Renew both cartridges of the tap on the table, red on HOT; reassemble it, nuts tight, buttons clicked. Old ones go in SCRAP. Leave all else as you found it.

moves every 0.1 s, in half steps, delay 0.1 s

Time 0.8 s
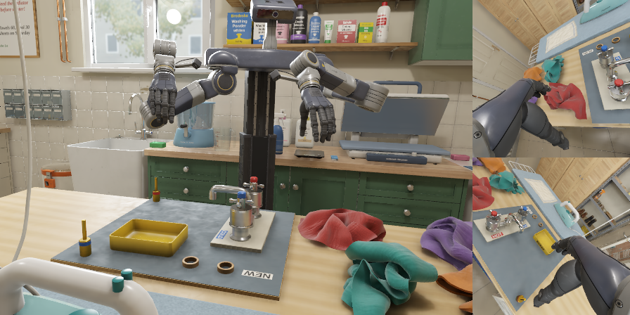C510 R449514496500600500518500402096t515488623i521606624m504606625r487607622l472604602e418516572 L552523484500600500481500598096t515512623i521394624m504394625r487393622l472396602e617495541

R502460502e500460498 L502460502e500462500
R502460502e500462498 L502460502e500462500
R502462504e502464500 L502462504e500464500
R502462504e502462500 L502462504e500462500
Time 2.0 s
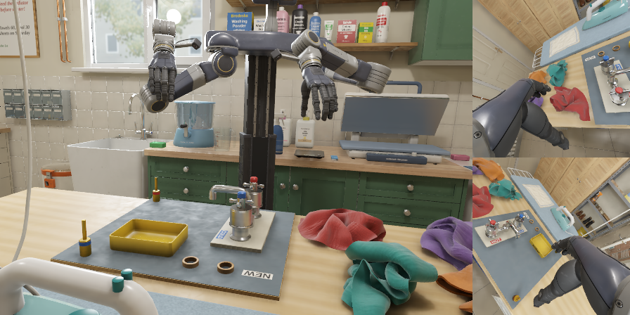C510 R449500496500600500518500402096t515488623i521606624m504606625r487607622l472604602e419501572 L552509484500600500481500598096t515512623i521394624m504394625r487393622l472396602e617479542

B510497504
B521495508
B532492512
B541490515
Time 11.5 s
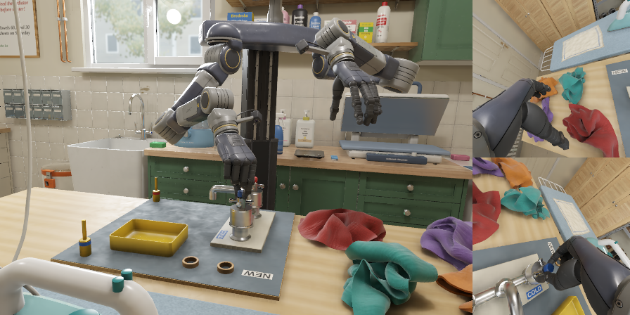C510 R503553434500600500547500412004t513533624i516561625m507545563r490542556l478542550e446523517 L565508448500600500471500596096t515512623i521394624m504394625r487393622l472396602e624478511

Rt505522492i503481493r500501500
Rt505518494i502485495
Rt505516495i502488496
Rt504514496i502489497
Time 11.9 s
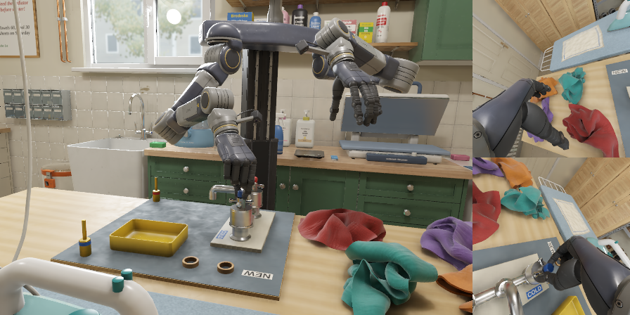C510 R503553435500600500547500412004t513533624i515561625m507545563r490543556l478542550e446523517 L565509448500600500471500596096t515512623i521394624m504394625r487393622l472396602e624478511

Rt503512496i501490497
Rt502511496i501491497
Rt502510497i501492497
R501492504
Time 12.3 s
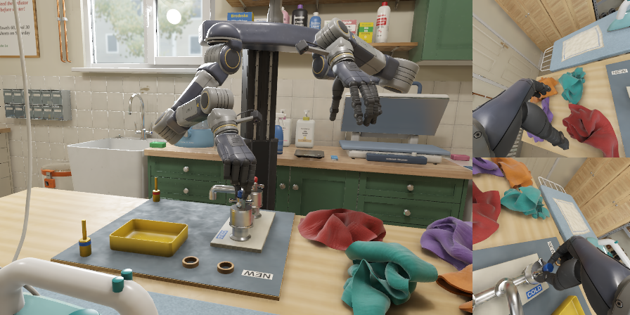C510 R503553435500600500547500412005t515533624i515562625m507545563r490543556l478542550e446523517 L565509448500600500471500596096t515512623i521394624m504394625r487393622l472396602e624478511

R501482504
R502470499500498500500i501492498
R504458492500494500500
R507470475500488500500
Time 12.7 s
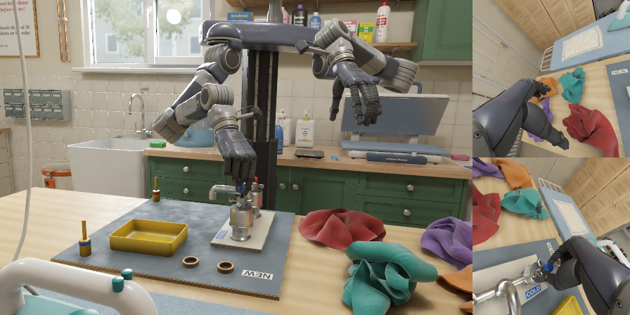C510 R503550435500600500547500412005t516533624i515562625m507545563r490543556l478542550e445522516 L565509447500600500471500596096t515512623i521394624m504394625r487393622l472396602e624478511

R511500448500480500500e498466448
R516534430499472498500t501508498e510468444
R514560424497466499500
R512578433498464501500
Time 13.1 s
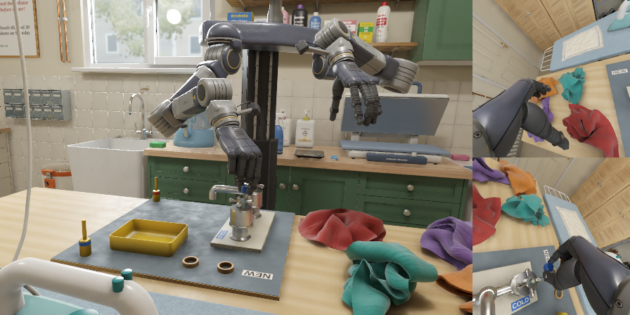C510 R505549424500600501560500420005t516534624i515563625m507545563r490543556l478542550e445515506 L565509448500600500471500596096t515512623i521394624m504394625r487393622l472396602e624479511

R511588448498464501500
R509592463497466499500
R506592479497470499500
R502576493498478501500
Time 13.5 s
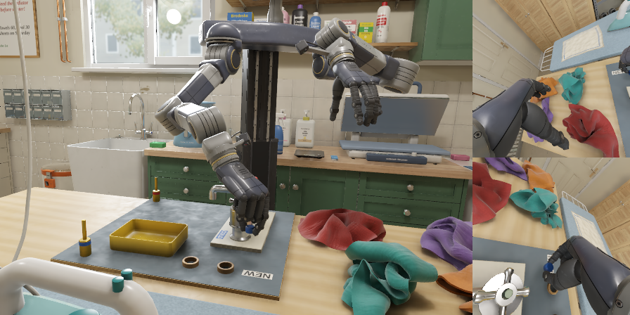C510 R508568411500600501579500438005t516533624i515563625m507545563r490543556l478542550e454513496 L565509447500600500471500596096t515512623i521394624m504394625r487393622l472396602e624479511

R501550502498490501500
R501524504t500505499i501495499 L501498504
R499510504t500501500i500499500
Rt500499500i500502500
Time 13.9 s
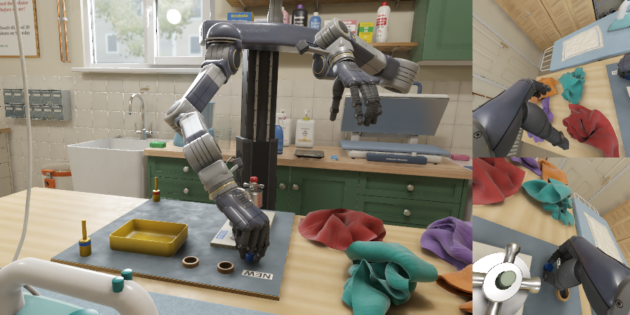C510 R508580410500600500585500447006t516533624i515563625m507545563r490543556l478542550e460514494 L565509447500600500471500596096t515512623i521394624m504394625r487393622l472396602e624478511

R501500502t500497500i500503500
Rt500496500i500503500
Rt500492500i500505500m500499503r500499502l500499501
Rt500491500i500506500m500499506r500498505l501498505
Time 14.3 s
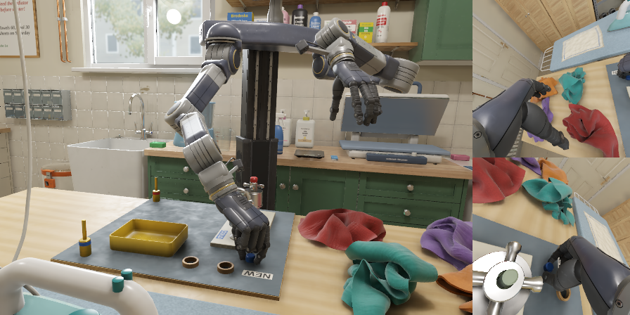C510 R508580410500600500585500447008t516532624i515565625m507545563r490543556l478542550e461514494 L565508448500600500471500596096t515512623i521394624m504394625r487393622l472396602e624478511

Rt500491500i500507500m500500506r500499504l500499504
Rt499493500i499506500m500500506r500497504l500500504
R501486504m500500506r500498504l501499504
R501462504500502500500t500501500i500501500r500499505l501499505e483488499
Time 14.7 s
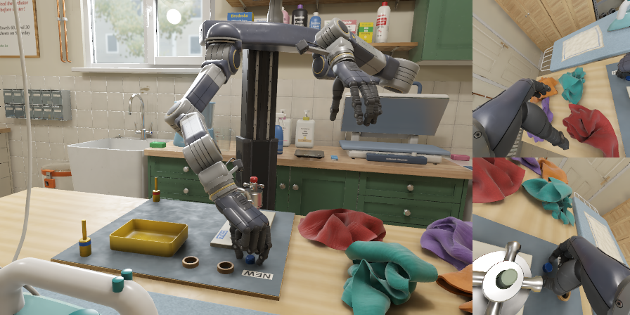C510 R508580410500600500585500447020t515523624i515571625m507544570r490541561l478541555e461514494 L565509448500600500471500596096t515512623i521394624m504394625r487393622l472396602e624479511

R500434506500508500500t501508499i501494499m500500501r500501502l501499502
R500412515500514500500t501512498i502489498m500500497r500501498l500500498
R502402525500518500500t500499501i500501501m499500501r500500501l500500501
R503402535500518500500t500500501i500500501m499500501r500500501l500500501
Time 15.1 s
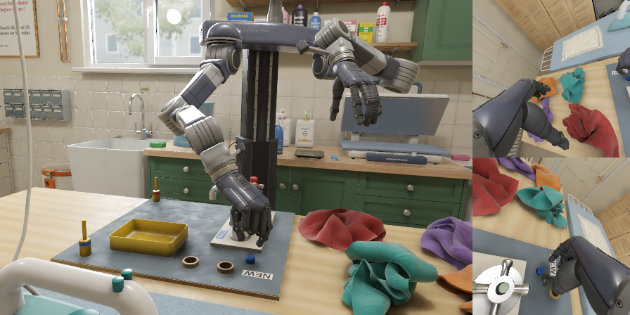C510 R508568411500600500581500442012t516528623i516567624m507544572r490540564l479539558e454513495 L565509447500600500471500596096t515512623i521394624m504394625r487393622l472396602e624479511

R505412549500518500500t499495501i499503501m500500502r500500502e462490520
R506422565502518499500m500500501
R506438580502518499500l501500501
R508454592502518499500
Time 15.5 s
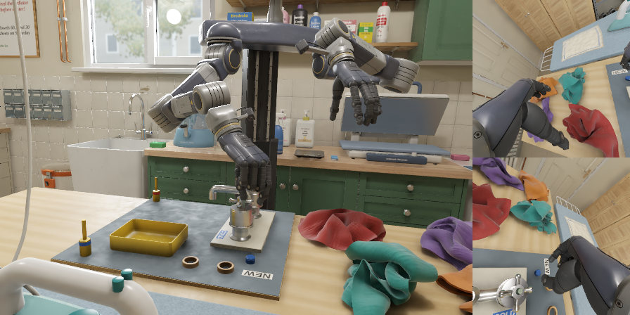C510 R508548421500600499572499431016t515525624i515570625m506543574r490540566l478539559e446512501 L565508448500600500471500596096t515512623i521394624m504394625r487393622l472396602e624478511

R510468598500516500500
R509482602501516502500e490530554
R510496604503518501500e495534558
R510508604502518499500e507540567
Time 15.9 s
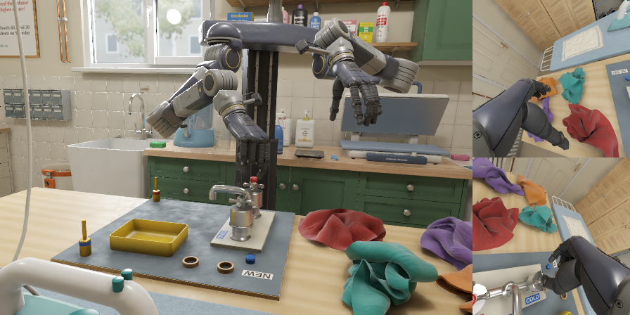C510 R510541441500600499562499422017t515524624i515570625m506543574r490540566l479539560e442518513 L565509448500600500471500596096t515512623i521394624m504394625r487393622l472396602e624478511

R509514600502516499500e516544577
R508518596503516501500e522540581
R507520582503514501500e519530572
R507516561502510499500
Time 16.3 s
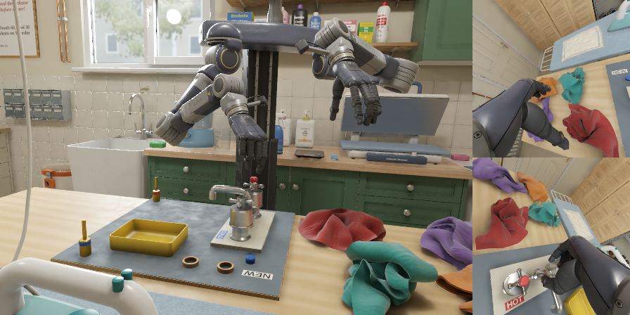C510 R511543463500600499551499414017t515524624i515570625m506543574r490540566l479539560e445527531 L565508448500600500471500596096t515512623i521394624m504394625r487393622l472396602e624478511

R505510536502506499500
hold
R501502504
hold
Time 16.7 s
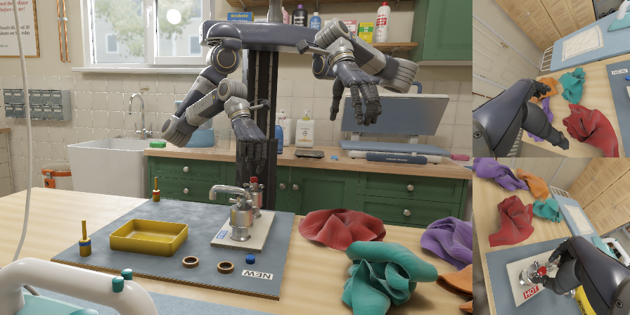C510 R512546471501600500546499411017t515524624i515570625m506543574r490540566l479539560e446530539 L566508448500600500471500596096t515512623i521394624m504394625r487393622l472396602e624479511

hold
hold
R501516502
R501534502499500503500t500504500i500497500
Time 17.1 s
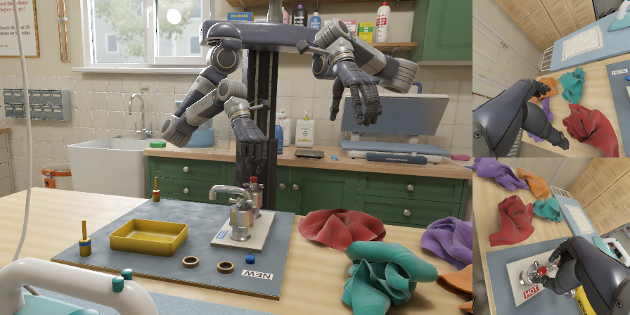C510 R512546471501600500547500412017t515524624i515570625m506543574r490540566l479539560e446530539 L565509448500600500471500596096t515512623i521394624m504394625r487393622l472396602e624479511

R499534503i500496500e487492511
R499524503t500504500i500496500e482488502
R501512502t500504500i500496500e484488495
R501506502i500496500e487490492
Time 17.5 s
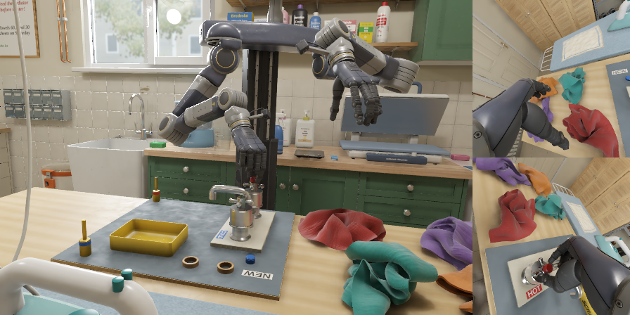C510 R512553471500600500547500411011t515528624i516566625m506543574r490540566l479539560e443528541 L565509448500600500471500596096t515512623i521394624m504394625r487393622l472396602e624478511

Rt500503500i500496500e491494492
Rt500499500i500495500
Rt500503499i500496499
Rt501514496i502486495m500500498r500500498l500500498
Rt503525491i504477490m500500497r500500497
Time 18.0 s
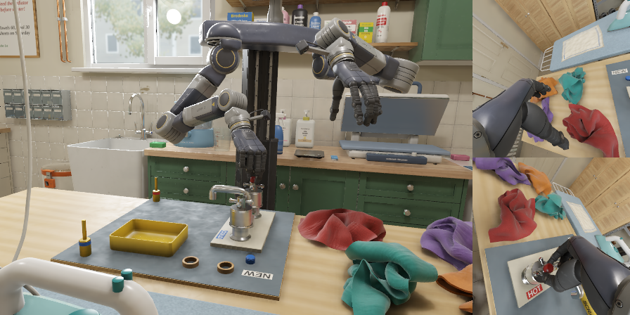C510 R512553471500600500546500411007t515530624i515562625m506543574r490540566l479539560e441526540 L566509448500600500471500596096t515512623i521394624m504394625r487393622l472396602e624479511

Rt503527490i505475489m500500497r500500497l501500497
Rt503527489i505475489m500500497r500500497
Rm500500497r500500497l501500498
Rt502522492i504479492m500500497r500500497l500500498
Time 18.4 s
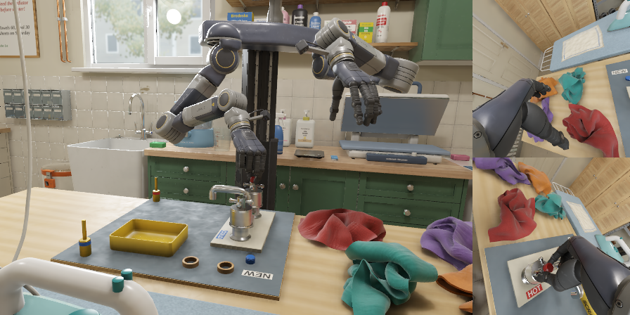C510 R512553471500600500546500411005t515533624i515561625m506544570r490540562l479539557e441526540 L565509448500600500471500596096t515512623i521394624m504394625r487393622l472396602e624479511

R503496501508500504500t502521492i504480492m500500497r500500497l500500498
R504496499518500509500t503523491i504477490m500500497l500500498
R506496500520500510500t503520493i503479492m500500497r500501497l500501498
R504496501518500509500t503523491i503477490m500500497l500501498
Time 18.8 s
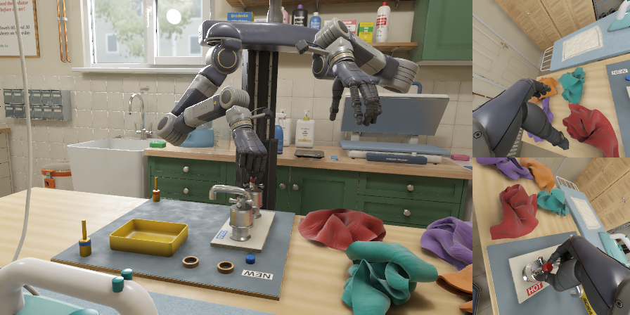C510 R512553471496600506546507412004t515533624i517561625m506544567r490540559l479539554e444527536 L565508448500600500471500596096t515512623i521394624m504394625r487393622l472396602e624479511

R503498503505500503500t505526490i504475489m500500497l500501498
R500498506490500495500t505518494i501482493m500501498r500501499
R498496507480500490500t506511497i500490497m500501498l500501499
R498496507480500490500r499501499l500501499
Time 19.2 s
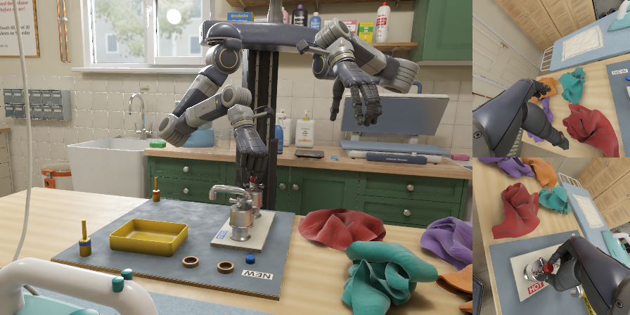C510 R512553471496600508546509412005t513532624i516560625m506545563r490541557l478541552e445528533 L566509447500600500471500596096t515512623i521394624m504394625r487393622l472396602e624478511

R500498506487500494500r499501499
Rr500502499
hold
hold
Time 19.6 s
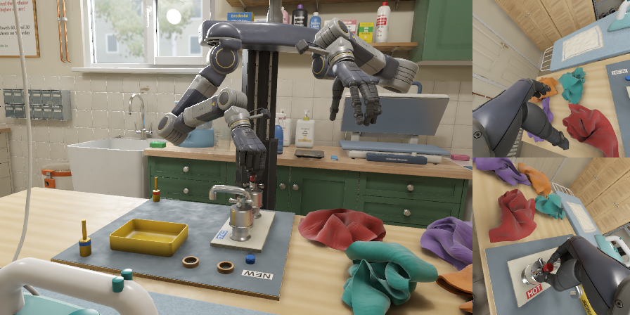C510 R512552471500600500546500411006t515532624i516561625m506545562r490543556l478542551e443528541 L565508448500600500471500596096t515512623i521394624m504394625r487393622l472396602e624478511

Rt502510497i501490496
Rt502508498i501492497
Rt502506498i501494498m500500501
Rt502505499i501495499r499500501
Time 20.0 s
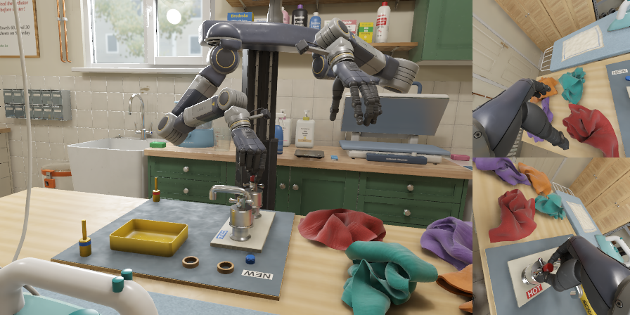C510 R512553471500600500546500411006t515532624i515561625m506545562r490543556l478542551e443528541 L565509448500600500471500596096t515512623i521394624m504394625r487393622l472396602e624479511

Rt502504499m500500502r500499501l501500501
Ri500496499m500500502r500499502l501499502
R501498502t501504499m500499503r500499502
R501488502r500499502l500499502
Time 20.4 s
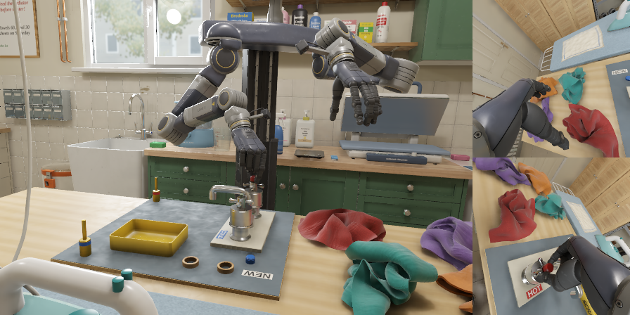C510 R512552471500600500546500411007t516532624i515562625m506545564r490542557l479541552e443528541 L565509448500600500471500596096t515512623i521394624m504394625r487393622l472396602e624479511

R501478504498498501500m500500502
R498462507498492501500t501503499m500500502r500500501
R493454511500484500500r500500501
R484476522500476500500l501500501
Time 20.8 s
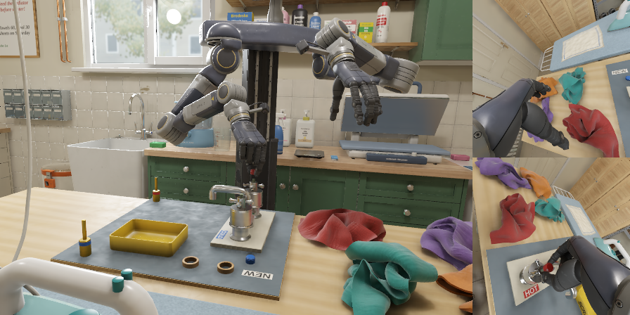C510 R512546471500600500550500413006t516531624i515562625m506544567r490542559l478540554e442527539 L566509448500600500471500596096t515512623i521394624m504394625r487393622l472396602e624479511

R473504534500468500500i500496499
R469522541500464500500e435444546
R471532541500464500500e422420531
R472540536500464500500t500505499i501495499e422404512
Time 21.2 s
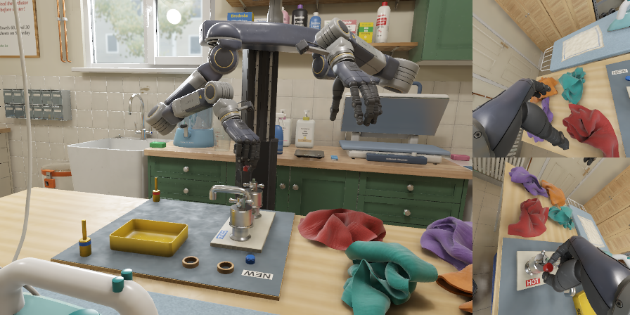C510 R506548478500600499570500428007t516531624i515562625m506544567r490542560l479540554e432519544 L565508448500600500471500596096t515512623i521394624m504394625r487393622l472396602e624478511

R474542531502464499500t500506499i501494499m500500499r500500499l500500499e431398493
R476544531502464499500i501494498e444398476
R479544532500462500500t500506499i501493498m500501498r500501498l500501498e454398462
R478546530499462498500t501507498i501493498m500501498e471412455
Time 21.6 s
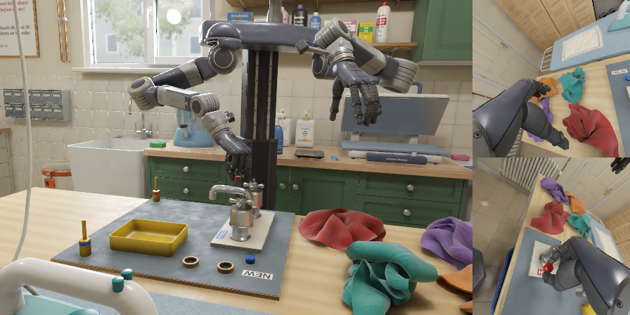C510 R500558485499600500587501450006t515531624i516561625m507544566r490542559l479540554e417497544 L565509447500600500471500596096t515512623i521394624m504394625r487393622l472396602e624479511

R479546526499464498500t500505499i500497499m500500499e486446462
R483548524500464500500m500500501r500499501l500500501
R484550524500464500500i500496499
R490552520500464500500t501504499m500500502
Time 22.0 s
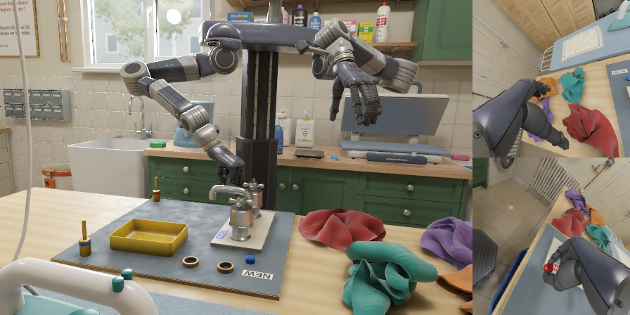C510 R496568491500600500597500476006t515532624i515562625m507544566r490542559l478541553e413485536 L565509448500600500471500596096t515512623i521394624m504394625r487393622l472396602e624479511

R492552515500464500500r500500501l501499501
R497542509500476500500
R499530504t500503499i500496499
R501516504t500501500i500499500l500501500
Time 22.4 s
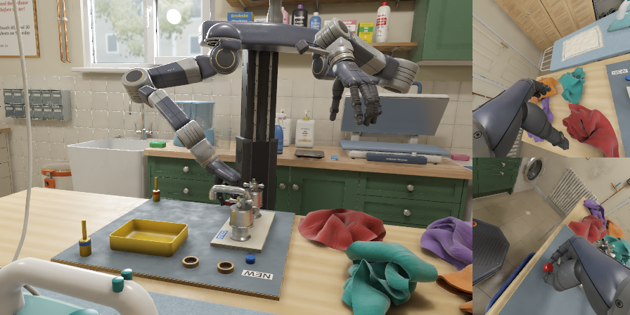C510 R494579493500600500600500496006t515532624i515562625m507544567r490542560l479540554e416490534 L565509447500600500471500596096t515512623i521394624m504394625r487393622l472396602e624479511

R503506501t500499500i500501500r500500499
R501502502t500498500i500503500
Rt500497500i500505500
Rt500495500i500506500
